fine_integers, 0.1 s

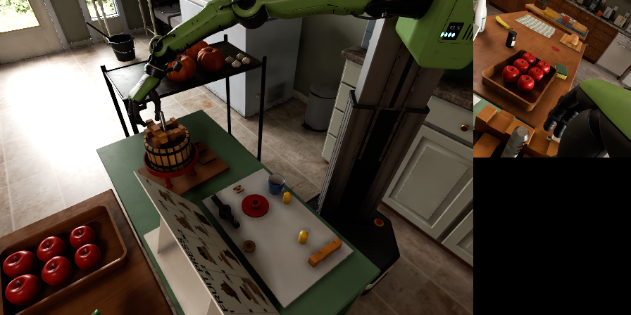R 203 -808 248, 13 8 -99, 74 -67 4, 32, tips 15 23 124, 24 70 125, 7 71 125, -10 40 66. Base. Camera 888 -398 771, -72 -13 -68, -17 99 -2
20269,-80788,24810,-28443,-12592,-2335,3249,1507,2306,12441,2391,7039,12528,678,7072,12522,-995,3992,6562,0,0,0

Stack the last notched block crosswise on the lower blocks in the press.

21932,-81841,26191,-28668,-13014,-1532,3293,1522,2240,12445,2396,7047,12526,675,7080,12519,-994,4004,6605,2,0,-2
